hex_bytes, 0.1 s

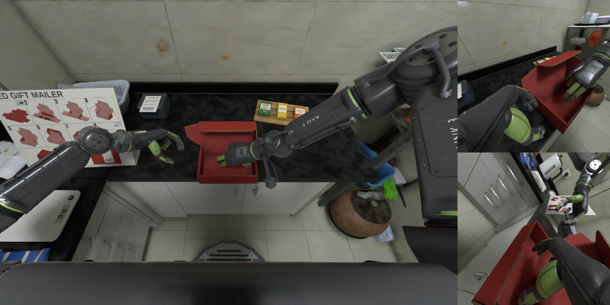R 25 556 335, -2 95 33, -100 -3 0, 89, tips 15 -6 124, 24 99 126, 6 98 125, -10 40 66, -21 39 59. L -181 488 334, 53 83 -17, -38 6 -92, 39, tips 15 -20 124, 24 -74 125, 6 -74 125, -10 -40 66, -21 -39 60. Base. Head 0 55. Camera 1412, 0 82 57, 100 0 0

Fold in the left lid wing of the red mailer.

81E7FE8B68008008001238008008008008008008008008008008008008008008007C07C47E480986E77F985800800800800800800800800800800800800800800800800800800800800
